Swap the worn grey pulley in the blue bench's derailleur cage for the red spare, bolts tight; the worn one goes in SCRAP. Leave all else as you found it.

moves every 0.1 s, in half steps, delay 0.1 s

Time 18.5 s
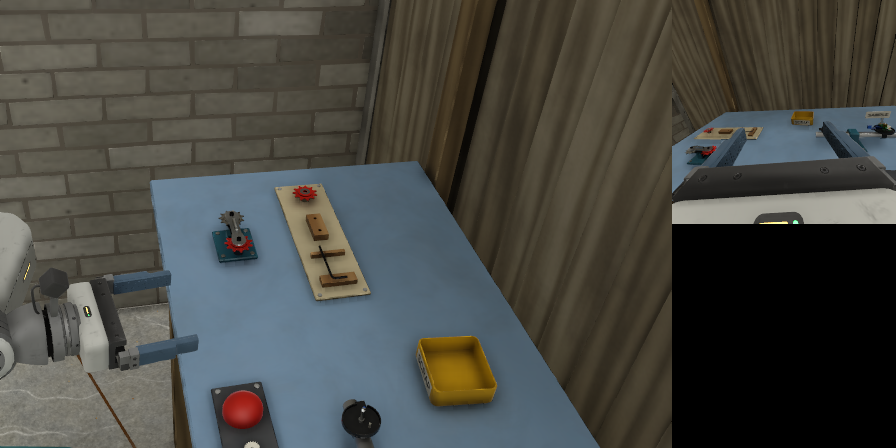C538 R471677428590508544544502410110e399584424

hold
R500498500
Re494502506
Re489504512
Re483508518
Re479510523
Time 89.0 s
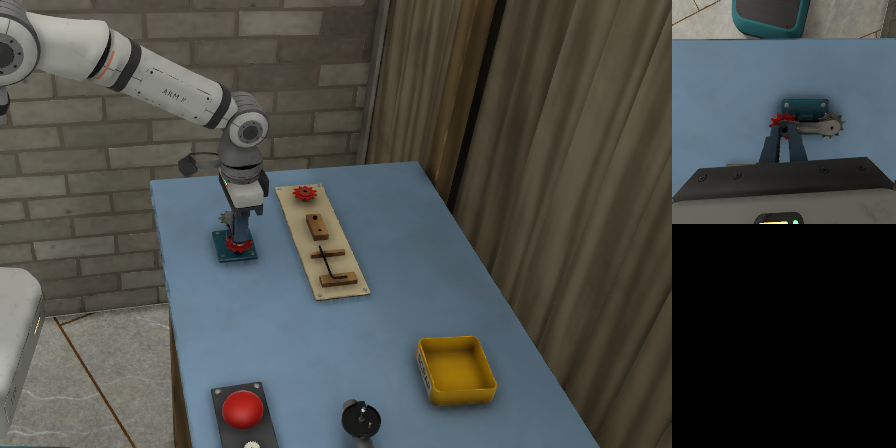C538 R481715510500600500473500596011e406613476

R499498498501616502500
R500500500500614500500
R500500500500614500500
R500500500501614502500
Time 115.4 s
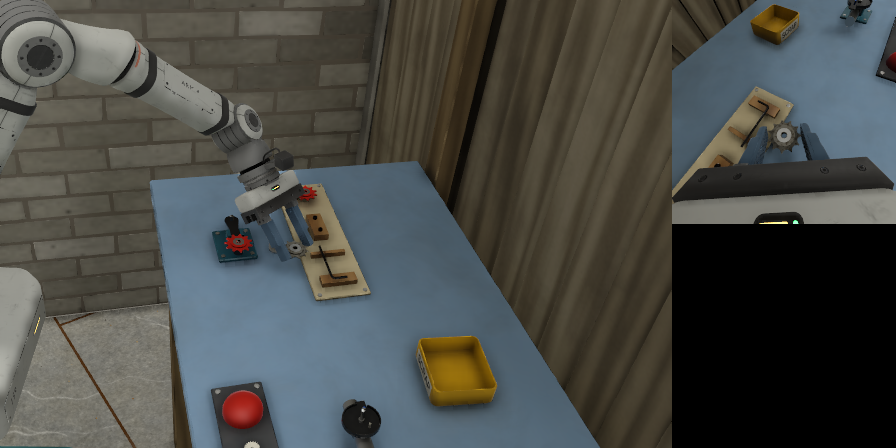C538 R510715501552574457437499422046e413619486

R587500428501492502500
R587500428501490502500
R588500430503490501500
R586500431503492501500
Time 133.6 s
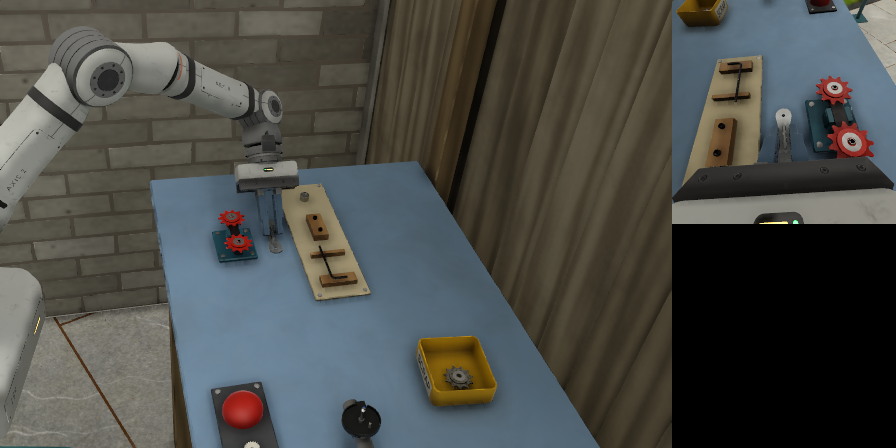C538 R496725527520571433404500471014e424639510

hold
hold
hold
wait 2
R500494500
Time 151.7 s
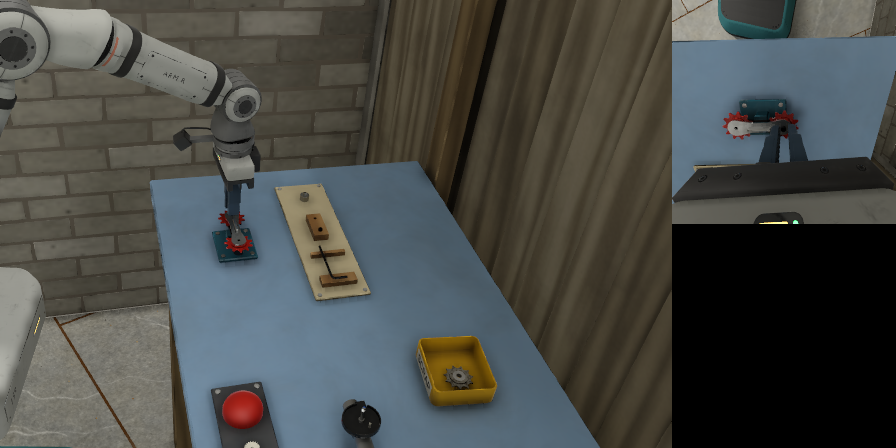C538 R476714528500600500455500589012e406615482

R500500500499376498500
R500500500499376498500
R500500500499376498500
R500500500500376500500
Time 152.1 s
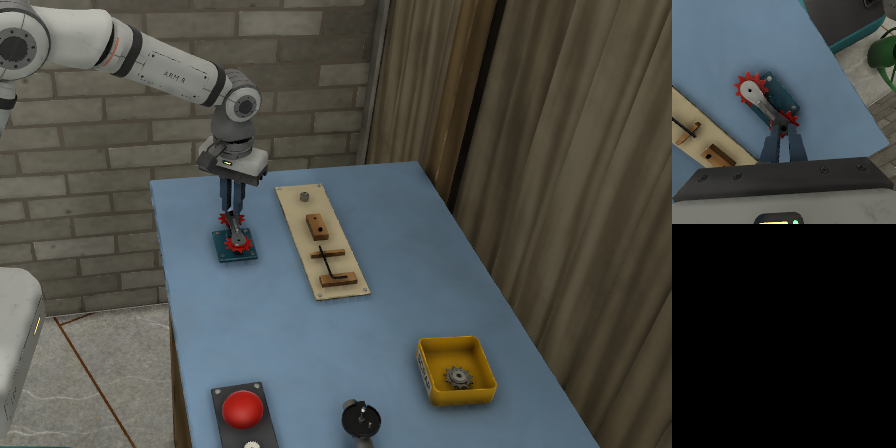C538 R476714528500600500402500521012e406615482

R500500500500376500500
R499500498500376500500
R499498498499376498500
R500498500499378498500
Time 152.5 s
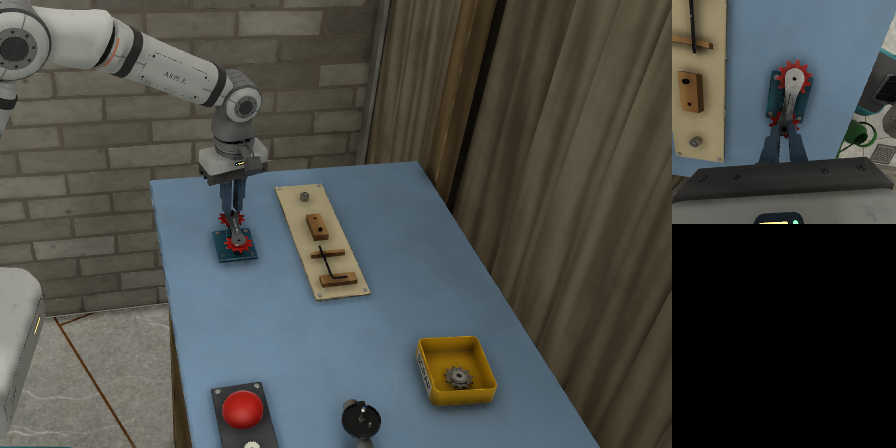C538 R476715528500600500422500438012e406615482

R500500500500378500500
R500504500500382500500
R501506497500404500500
R499506498500434500500
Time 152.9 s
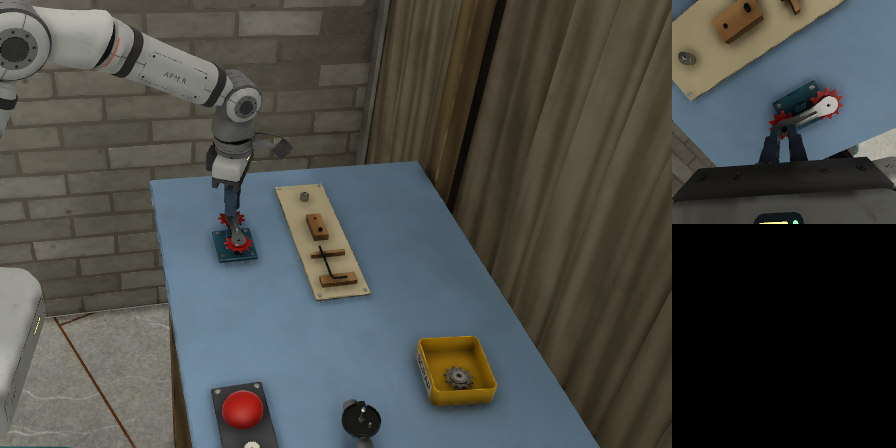C538 R476715528500600500495500400012e406615482

R500506500502468499500
R500504500502490499489
hold
hold
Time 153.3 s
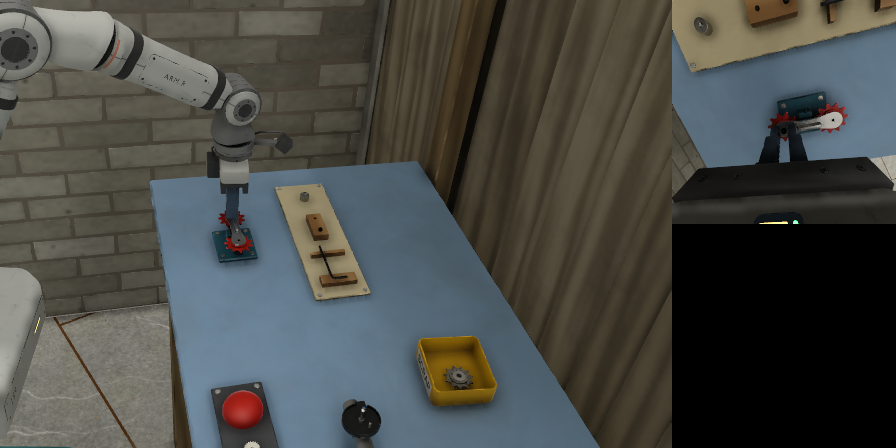C538 R476716528500600500516500401011e406615482

hold
R500500500500508500500
R500500500498548501500
R500500500498594501500
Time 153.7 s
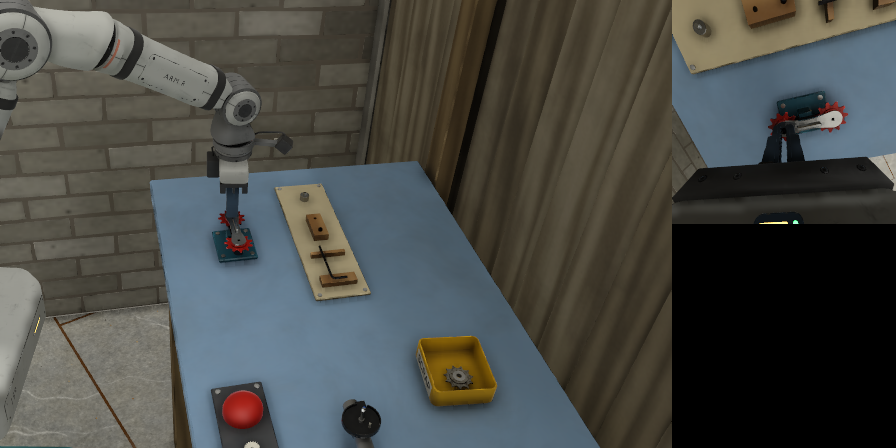C538 R476716528500600500511500401007e406615482

R500500500500618500500
R500500500500622500500
R500500500501624502500
R500500500501624502500
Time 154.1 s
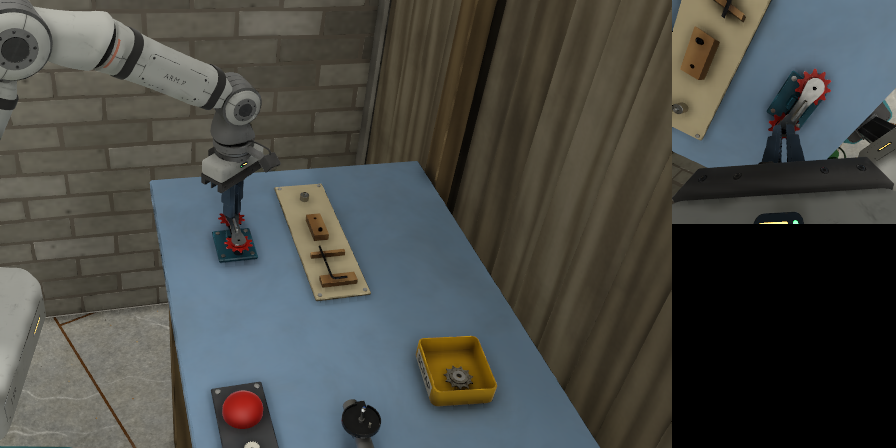C538 R476716528500600500434500425007e406615483

R500500500500624500500
R500500500500622500500
R500500500500622500500
R500500500501624502500
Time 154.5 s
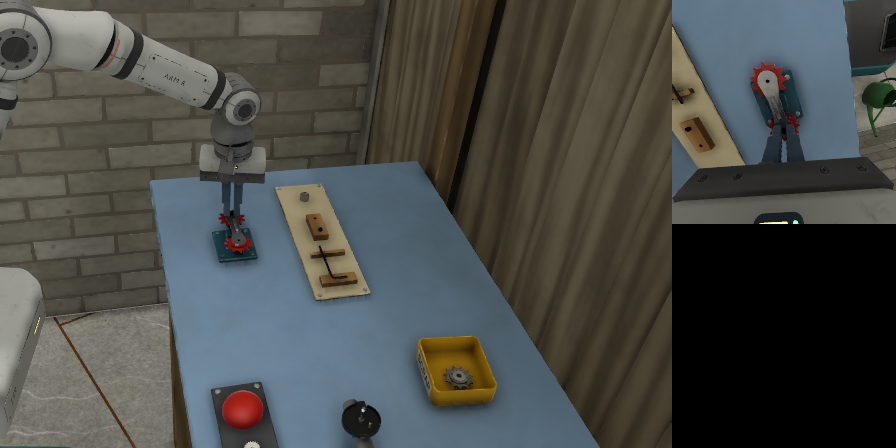C538 R476716528500600500400500503007e406615483

R500500500501624502500
R500500500501624502500
R502500499500624500500
R502500499500624500500
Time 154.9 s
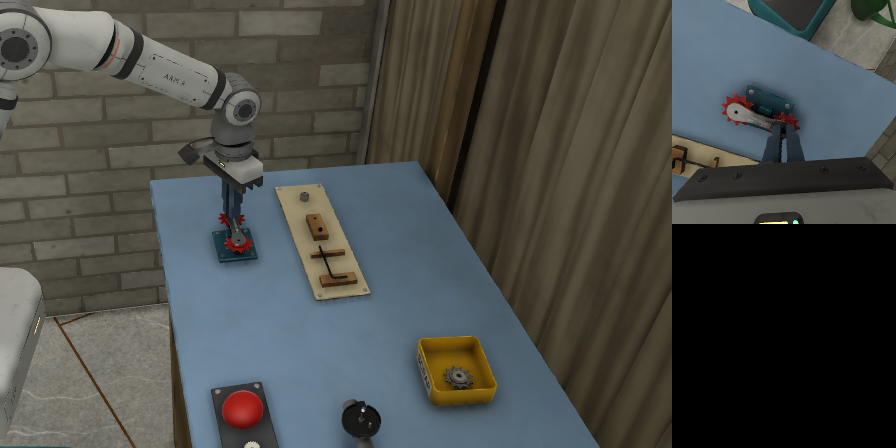C538 R476716528500600500439500580007e406615483

R502500499500622500500
R502500499501622502500
R502500499501624502500
R502500499500624500500
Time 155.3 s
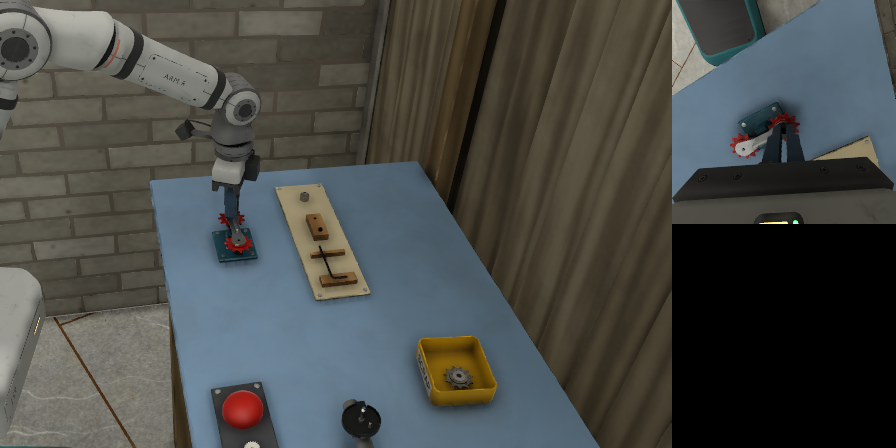C538 R476716528500600500523500597007e406615483

R502500499500624500500
R502500499500624500500
R502500499500624500500
R502500499500622500500
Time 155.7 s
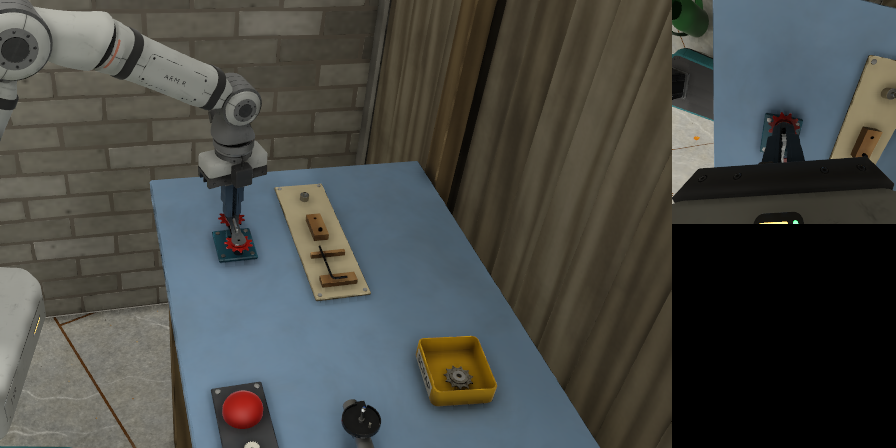C538 R476716528500600500590500544007e406615483

R502500499500622500500
R502500499500616500500
R502500499500574500500
R502500499500530500500
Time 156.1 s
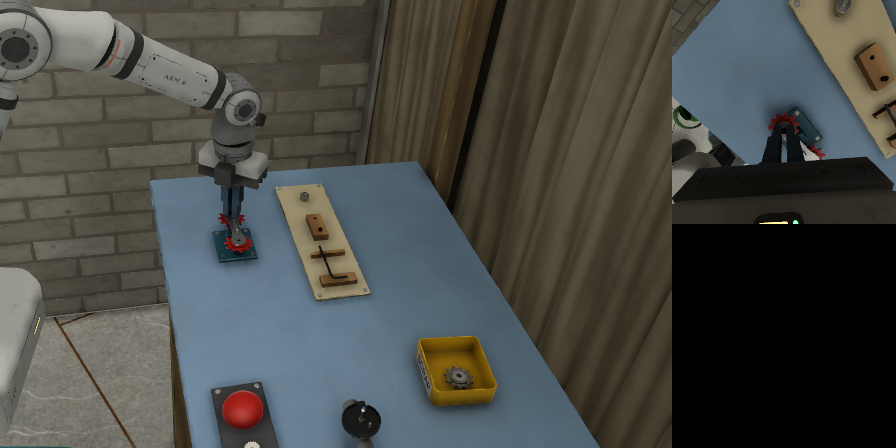C538 R476716528500600500593500463007e406615483

hold
hold
R500498500500498500510
R500494500500494500505
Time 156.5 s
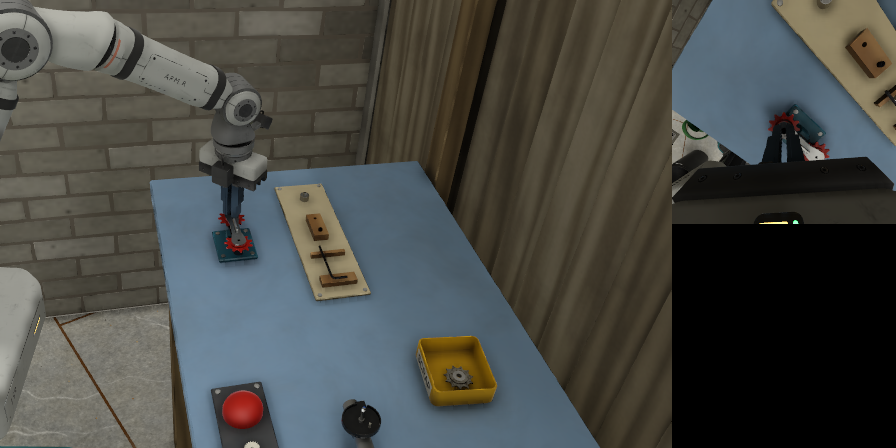C538 R476716528500600500591500458007e406615483

R500490500500472500500
R500488500499442498500
R500494500499412498500
R500500500500390500500
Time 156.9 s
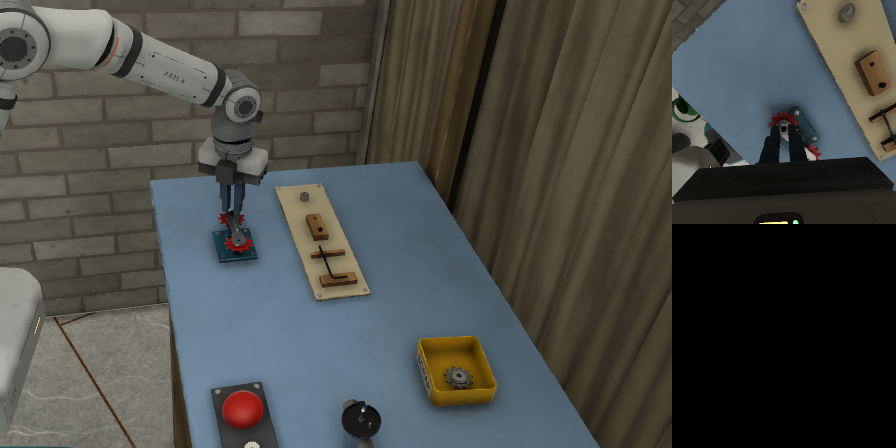C538 R476714528500600500599500485012e406615482

R500500500500378500500
R500500500500376500500
R498500501500376500500
R500500500500376500500
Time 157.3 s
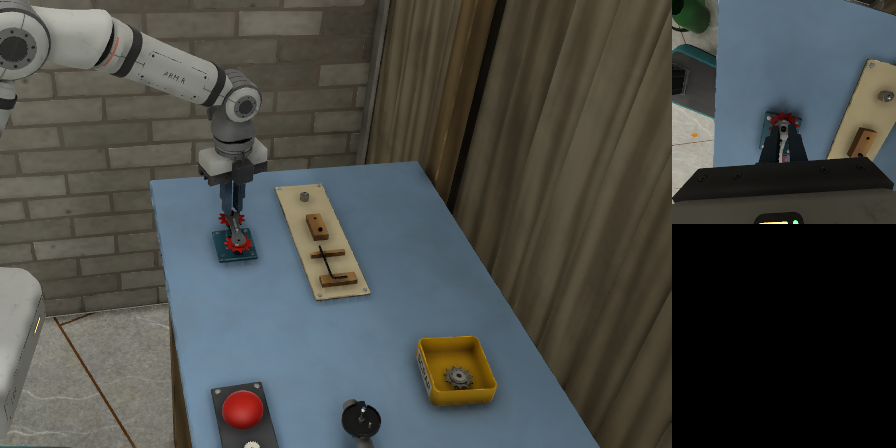C538 R476715528500600500576500565012e406615482

R500500500500376500500
R500498500499376498500
R500500500499376498500
R500500500500376500500
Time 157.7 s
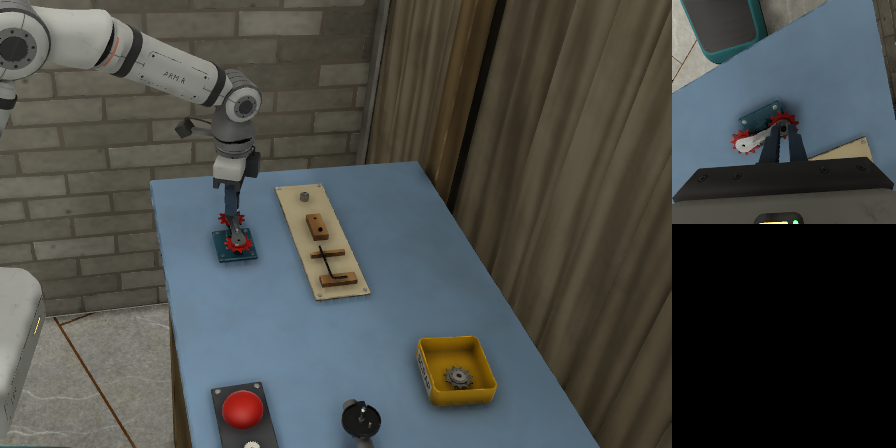C538 R476714528500600500497500600012e406615482

R500500500500376500500
R500498500500378500500
R500498500499378498500
R500500500500376500500
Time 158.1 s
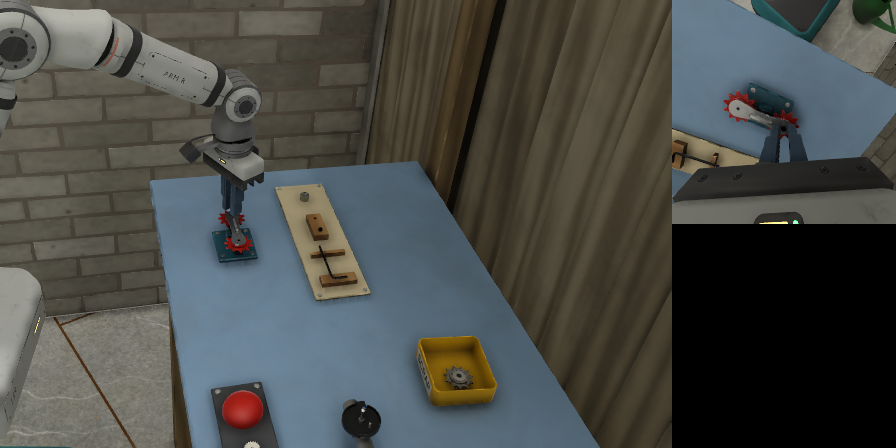C538 R476714528500600500421500562012e406615482

R500500500500376500500
R500500500500376500500
R500500500501376497500
R499500498501376497500
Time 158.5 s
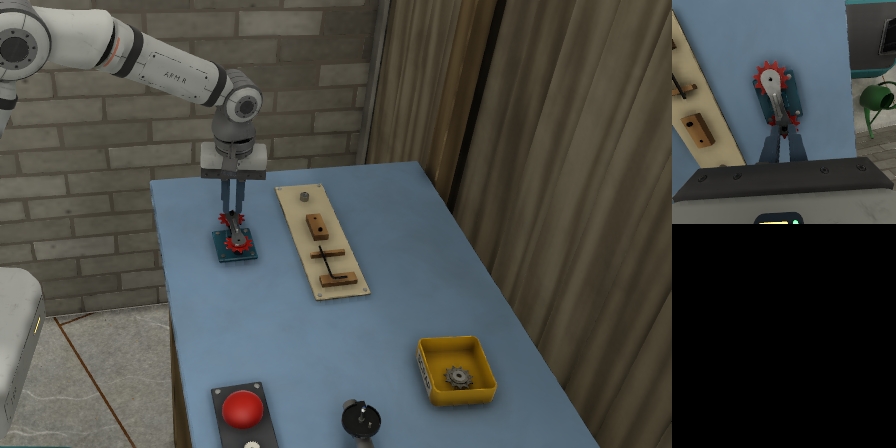C538 R476714528500600500403500478012e406615482

R499500498499376498500
R500500500500376500500
R501500502500376500500
R500502500499382498500
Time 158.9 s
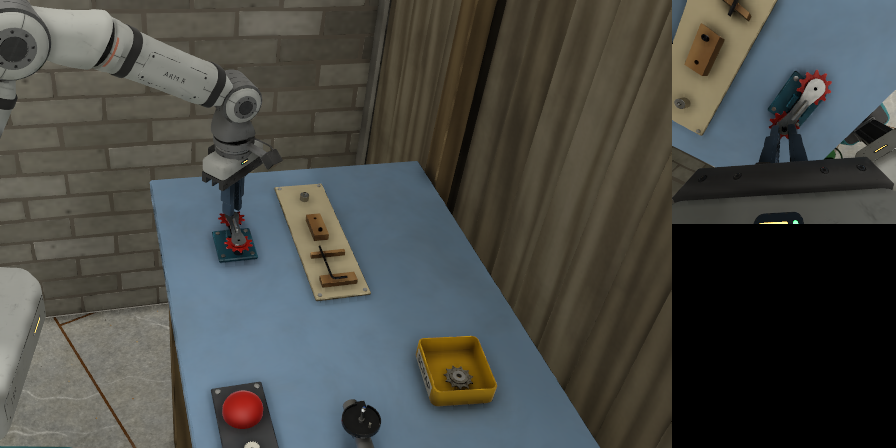C538 R476715528500600500456500410012e406615482

R499504498499406498500
R499506498500436500500
R501506497500466500500
R500506500500488500489
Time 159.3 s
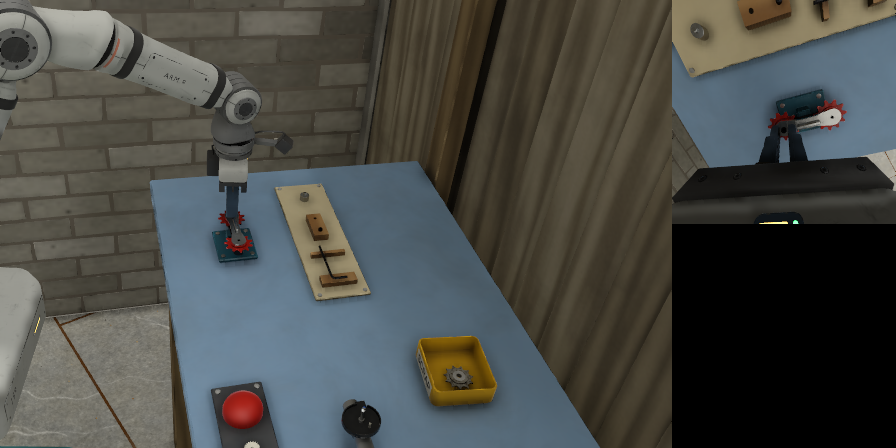C538 R476716528500600500514500401012e406615482

hold
hold
hold
hold
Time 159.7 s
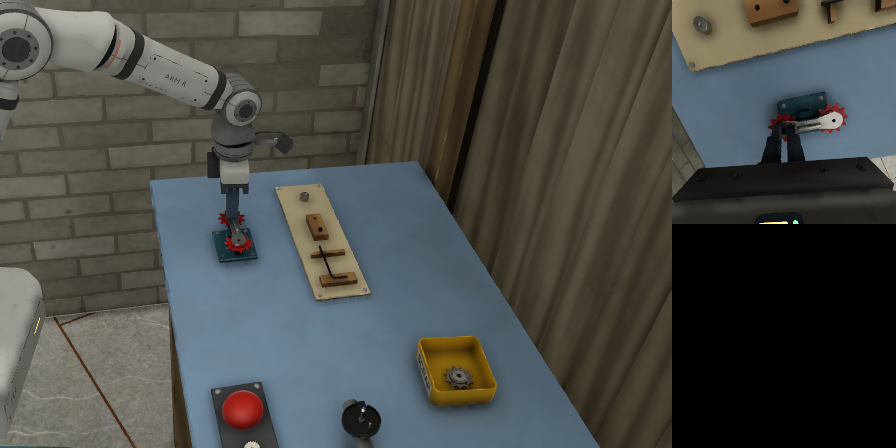C538 R476716528500600500517500401007e406615483

hold
R499500498500508500500
R500500500500550500500
R500500500500594500500
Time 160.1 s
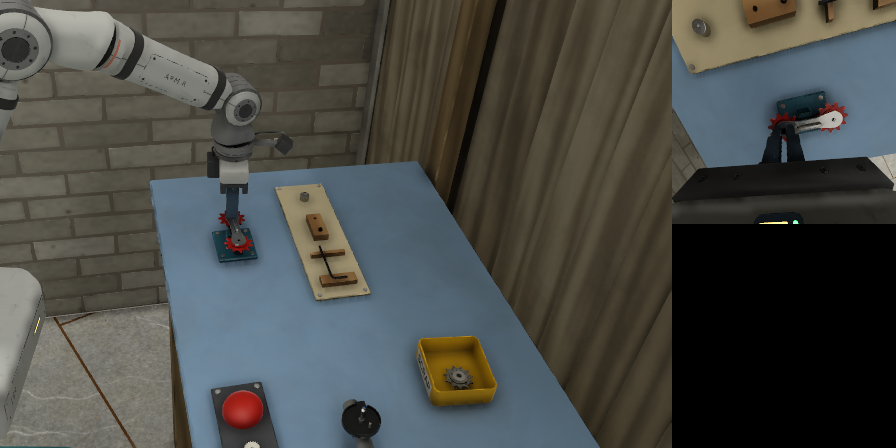C538 R476716528500600500511500401007e406615483

R500500500501618502500
R500500500501622502500
R500500500501624502500
R500500500500622500500
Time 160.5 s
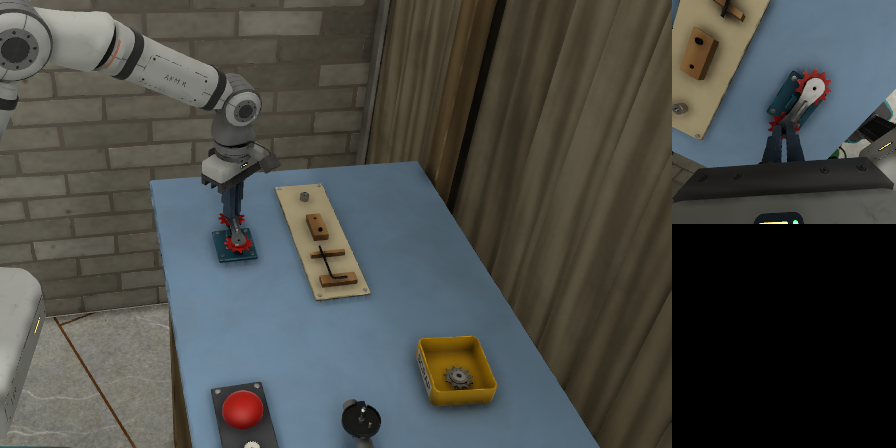C538 R476716528500600500434500425007e406615482

R500500500500622500500
R500500500501624502500
R500500500501624502500
R500500500501624502500
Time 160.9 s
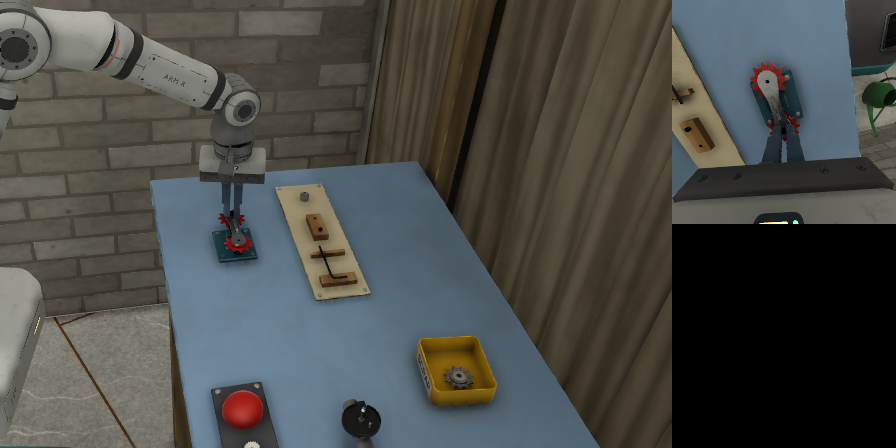C538 R476716528500600500400500503007e406615482

R500500500500624500500
R500500500500624500500
R502500499501622502500
R502500499501622502500
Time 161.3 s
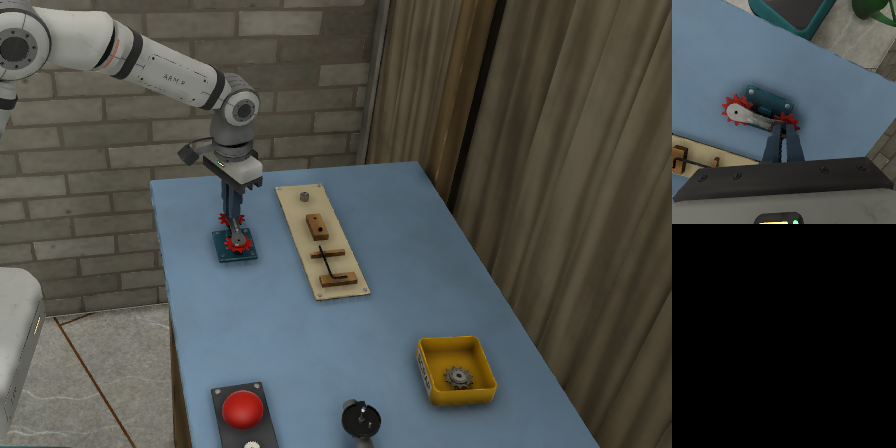C538 R476716528501600500439500580007e406615482

R502500499501624502500
R502500499500624500500
R502500499500624500500
R502500499500624500500
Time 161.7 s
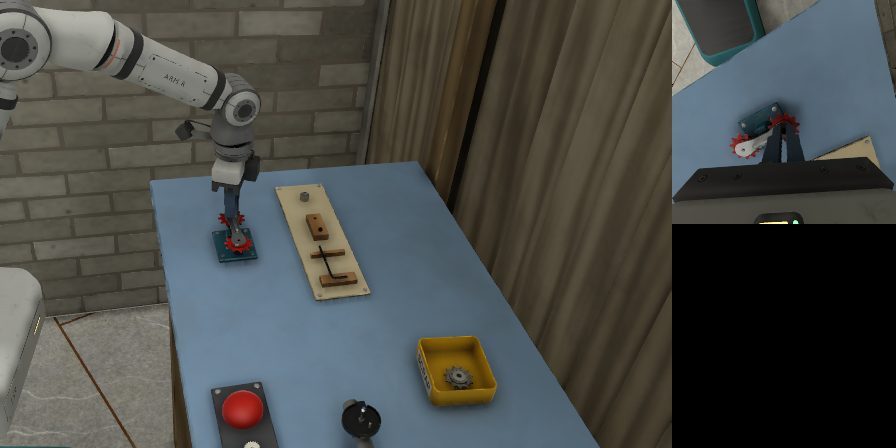C538 R476716528500600500523500597007e406615483

R502500499500622500500
R502500499501622502500
R502500499501624502500
R502500499500624500500
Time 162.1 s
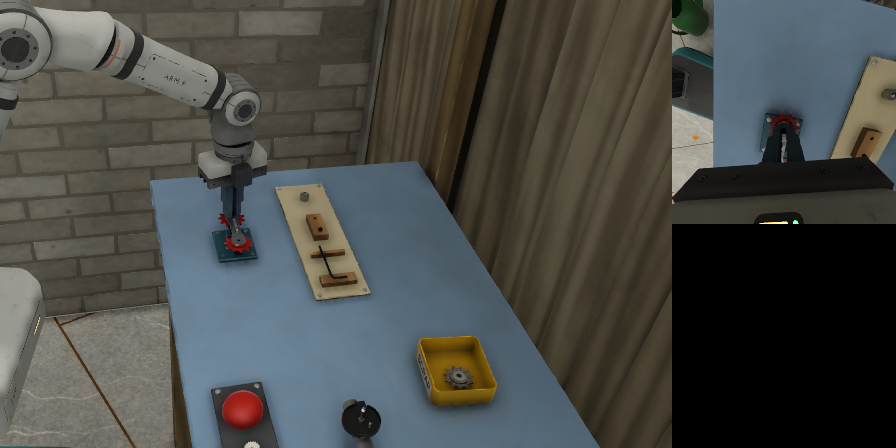C538 R476716528500600500590500544007e406615483

R502500499500624500500
R502500499500616500500
R501500497500574500500
R501500497500528500500
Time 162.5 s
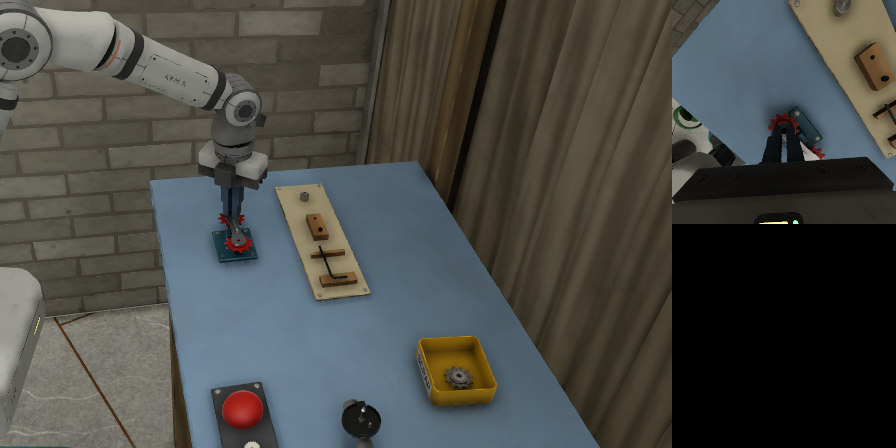C538 R476716528500600500593500463007e406615483

hold
hold
R500496500498500501510
R500492500498496501505
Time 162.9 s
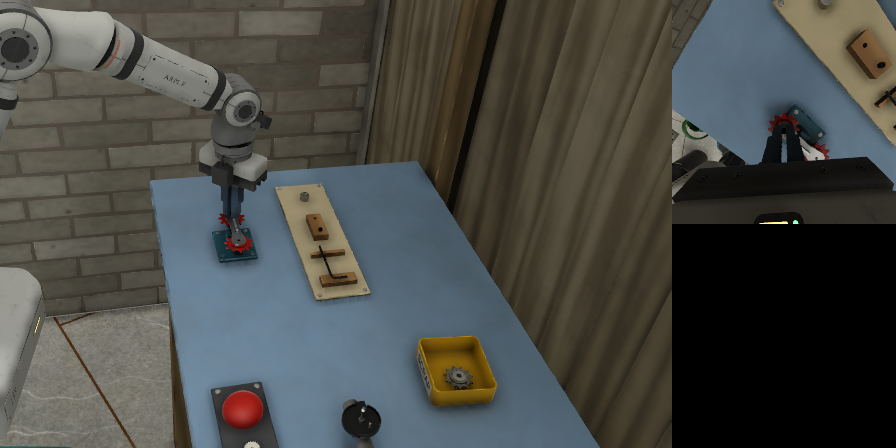C538 R476716528500600500591500458007e406615482

R500490500499472498500
R500488500501442497500
R498494501500412500500
R500498500500390500500
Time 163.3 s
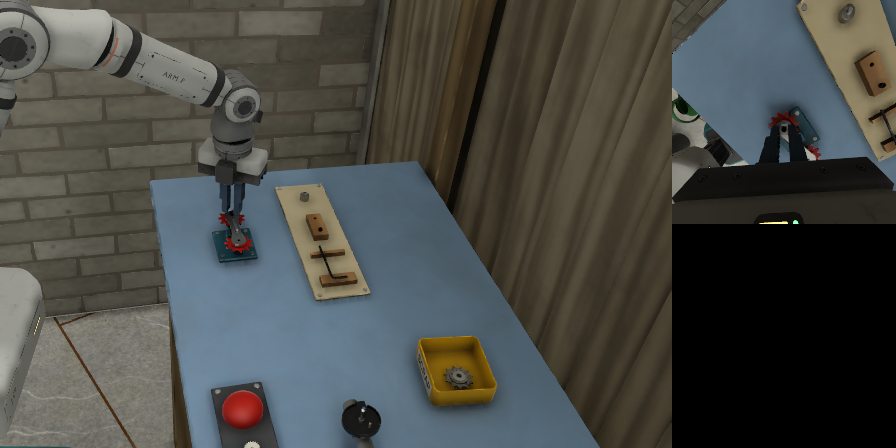C538 R476714528500600500599500485012e406615482

R500500500500378500500
R500500500499376498500
R500500500499376498500
R500500500500376500500
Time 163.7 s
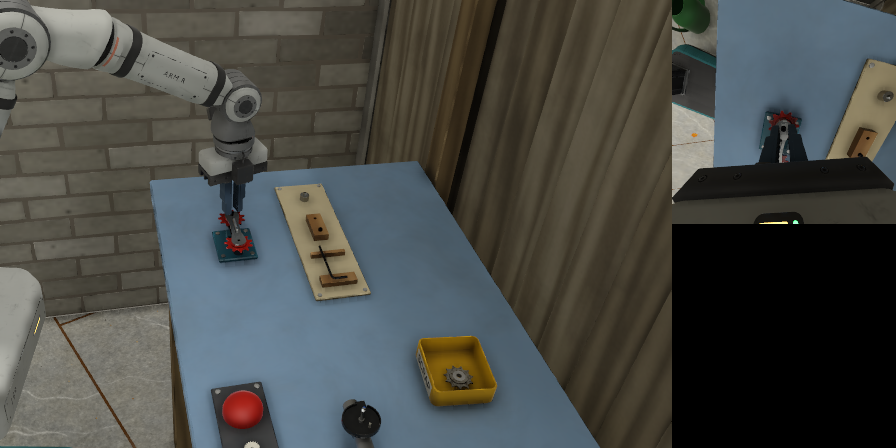C538 R476715528500600500576500565012e406615482

R500500500500376500500
R500500500500376500500
R500500500499376498500
R500500500499376498500
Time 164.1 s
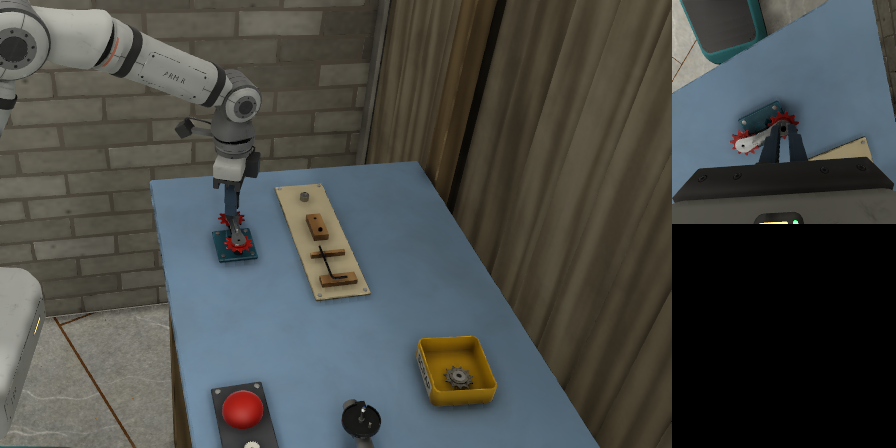C538 R476715528500600500498500600012e406615482

R500500500500376500500
R500498500500376500500
R500498500500378500500
R498500501499376498500
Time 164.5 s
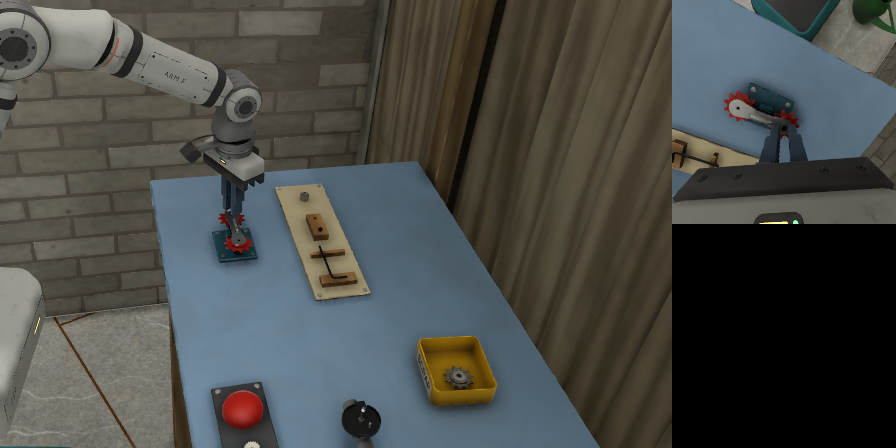C538 R476714528500600500421500561012e406615482

R500500500499376498500
R499500498499376498500
R499500498500376500500
R500500500500376500500
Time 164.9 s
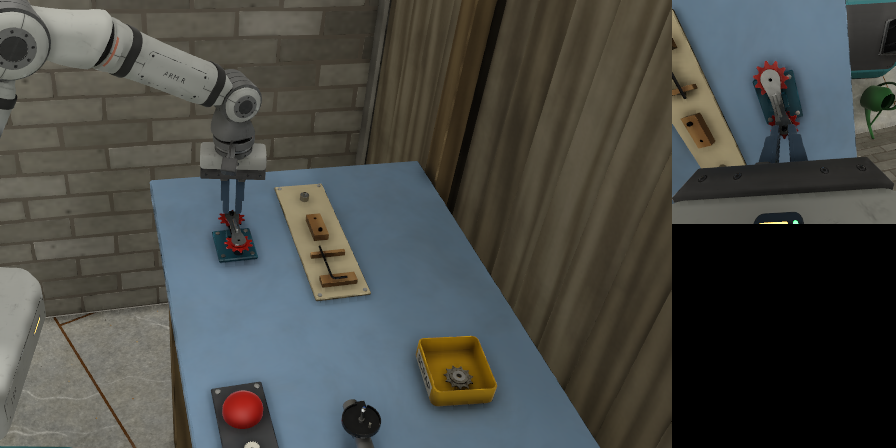C538 R476715528500600500403500477012e406615482

R500500500500376500500
R500500500500376500500
R500500500500376500500
R500502500501382497500
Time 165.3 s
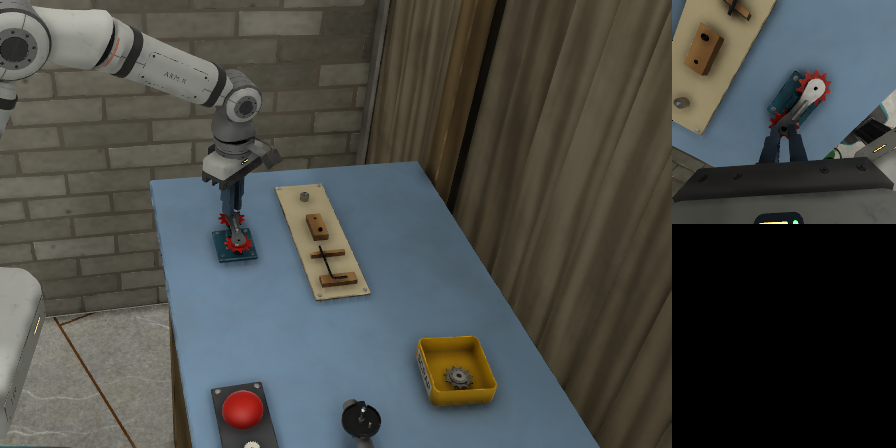C538 R476715528499600500456500410012e406615482

R499506498501406497500
R499506498500436500500
R502506499500468500500
R502506499500488500489
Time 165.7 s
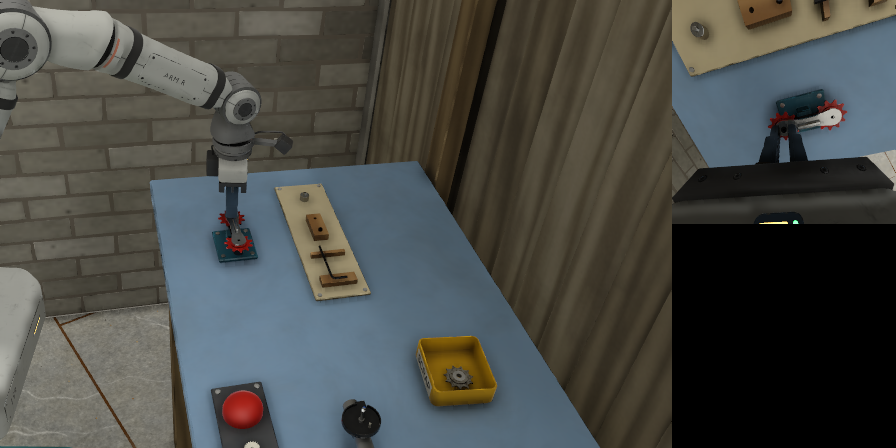C538 R476716528500600500515500401012e406615482

hold
hold
hold
R499500498500510500500
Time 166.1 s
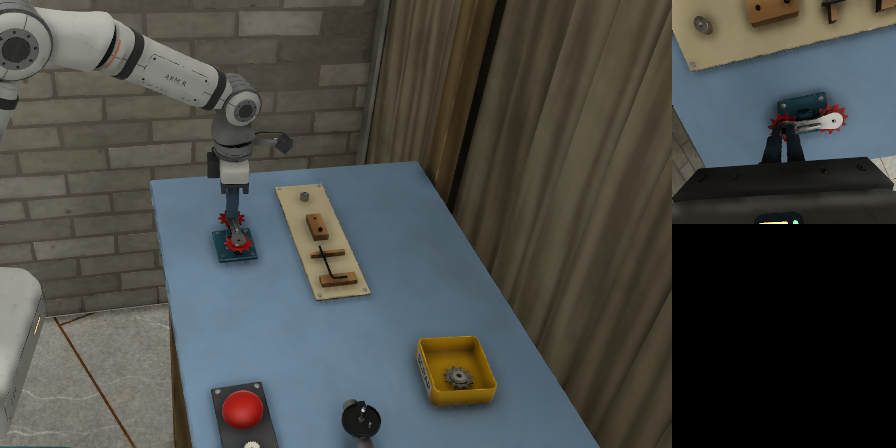C538 R476716528500600500517500401007e407615483

R499500498500550500500
R499500498500594500500
R500500500501618502500
R500500500501624502500
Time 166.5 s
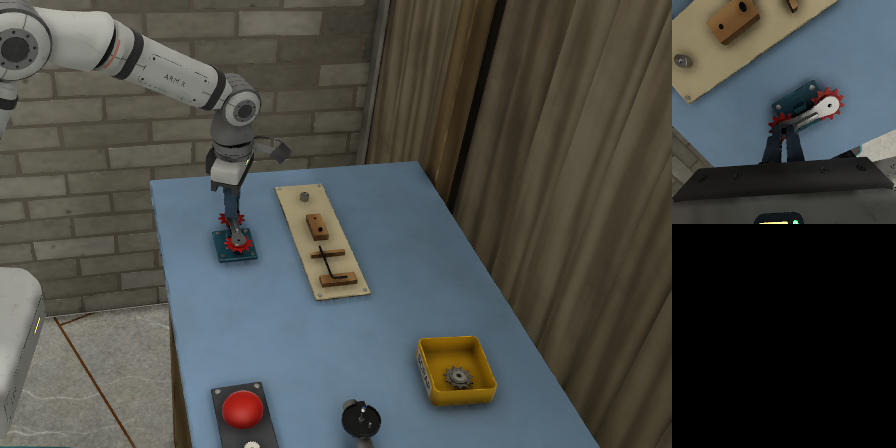C538 R476716528500600500473500404007e406615482

R500500500499624503500
R500500500498624501500
R500500500500622500500
R500500500500622500500
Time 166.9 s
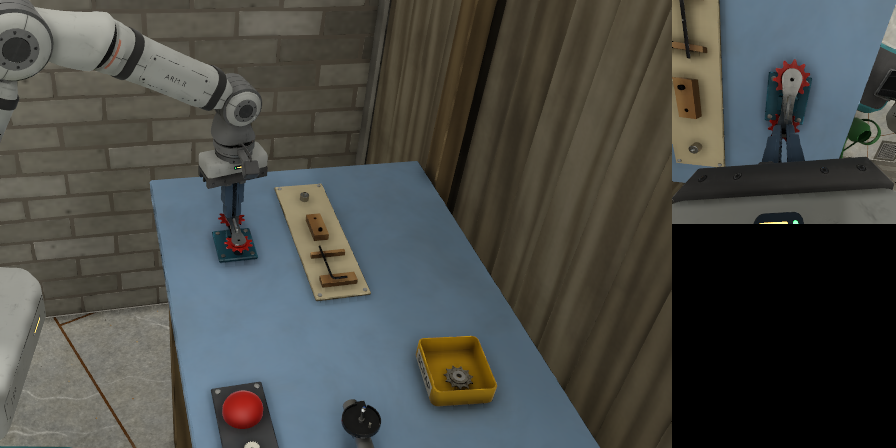C538 R476716528500600500408500460006e407615483

R500500500501624502500
R500500500501624502500
R500500500500624500500
R500500500500624500500
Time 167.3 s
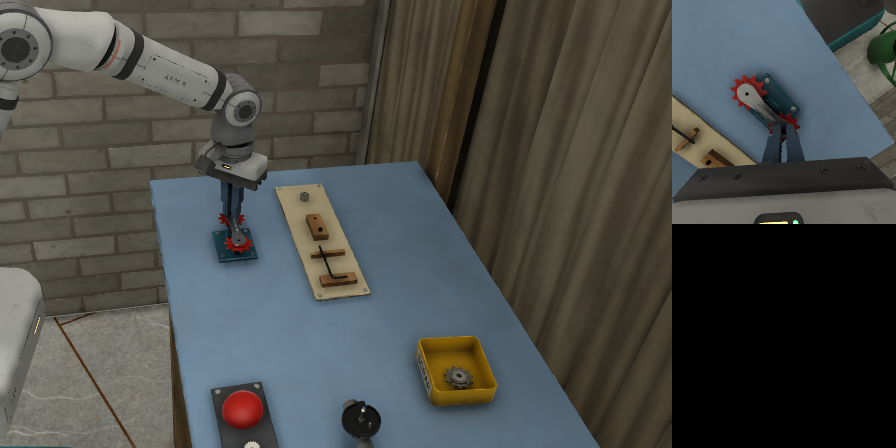C538 R476716528500600500411500546006e406615483

R502500499500624500500
R502500499501622502500
R502500499501622502500
R502500499500624500500
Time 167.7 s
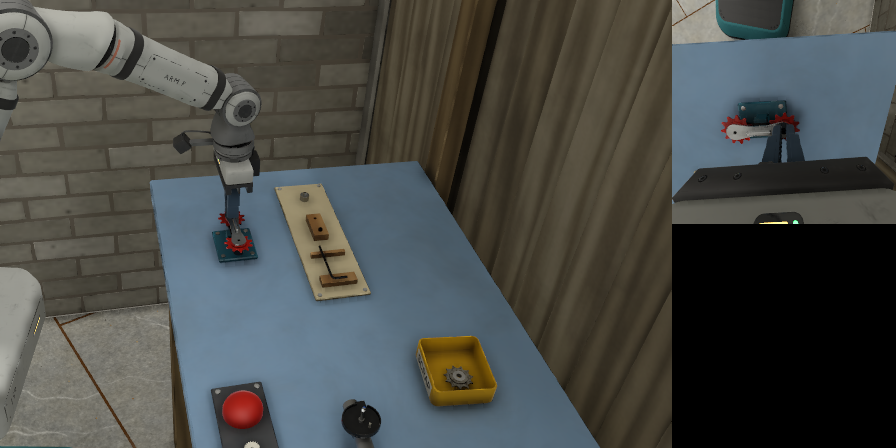C538 R476716528500600500479500598007e406615483

R502500499500624500500
R502500499500624500500
R502500499500624500500
R502500499500622500500
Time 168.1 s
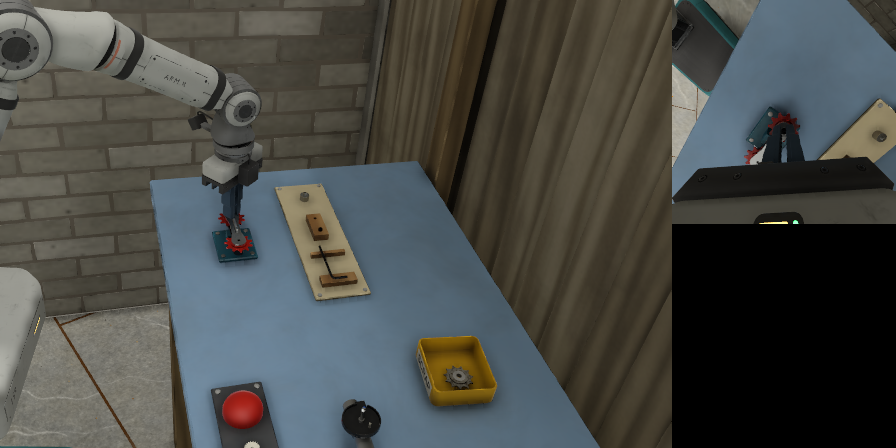C538 R476716528500600500562500578007e407615483

R502500499500622500500
R502500499500624500500
R502500499500624500500
R501500497500616500500
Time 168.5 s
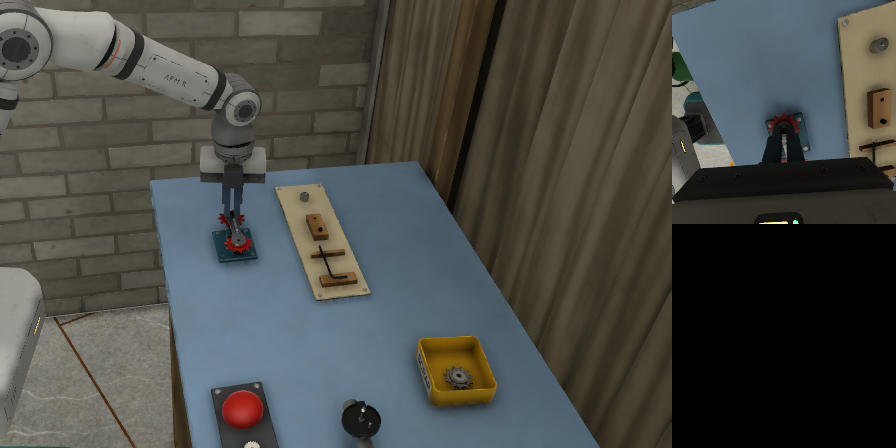C538 R476716528500600500600500501006e407615483

R501500497500574500500
R501500497500530500500
hold
hold
